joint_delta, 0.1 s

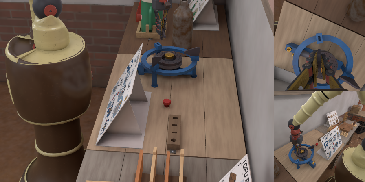R joints -9 14 33 91 0 42 -87, 579 89 217, 0 0 -100, 99 10 0, 7. Torso joints 266. Base. Camera 35 -1793 1130, 18 82 -55, 97 -22 -1

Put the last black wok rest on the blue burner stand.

R465518506490509484488493 B500500500
